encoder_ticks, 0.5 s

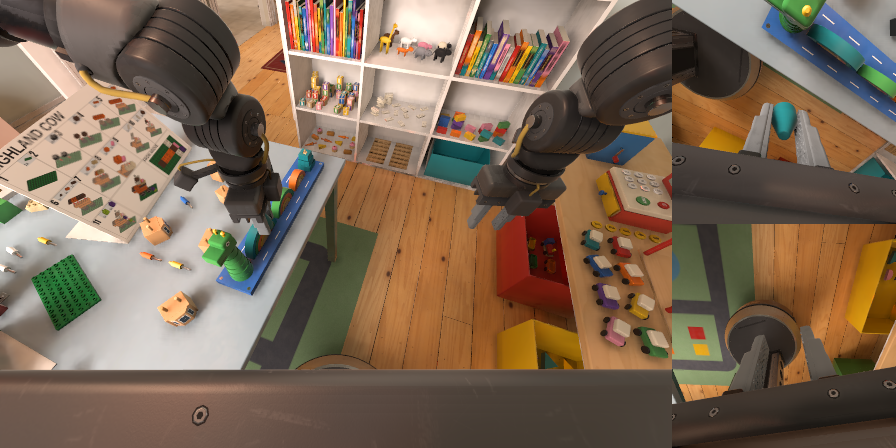R joints 124 44 -116 134 -72 16 1, 400 -284 232, 0 1 -100, -7 -100 -1, 36. L joints 119 20 -108 129 -67 16 108, 401 134 232, 0 0 -100, 100 -1 0, 24. Torso joints 678. Base. Head 0 55. Camera 123 0 623, 57 0 -82, 0 -100 0
3455,2550,731,3576,1226,2231,2062,36,3406,2273,817,3518,1290,2235,3276,24,678,0,0,2048,2047,2674

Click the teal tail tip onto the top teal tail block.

3455,2548,732,3577,1226,2232,2065,36,3405,2275,817,3518,1290,2234,3276,0,678,7,-1,1863,2047,2674
